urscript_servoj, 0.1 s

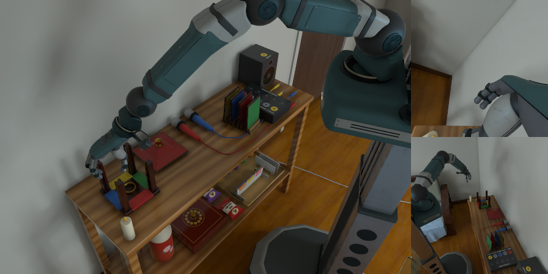R joints -33 65 69 9 -1, 653 405 337, 1 -1 -100, 83 56 0, 49, tips 15 15 124, 24 79 125, 6 78 125. Torso joints 954. Camera 180 909 1052, 26 -69 -68, -94 -35 -1
servoj([-0.5791, 1.1390, 1.1993, 0.1569, -0.0226])
rq_move(125)
set_thumb([0.015, 0.015, 0.124])
set_index([0.024, 0.079, 0.125])
set_middle([0.006, 0.078, 0.125])
set_torso([0.954])

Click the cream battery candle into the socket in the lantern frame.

servoj([-0.5800, 1.1377, 1.1983, 0.1592, -0.0218])
rq_move(124)
set_thumb([0.015, 0.014, 0.124])
set_middle([0.006, 0.079, 0.125])
set_torso([0.928])
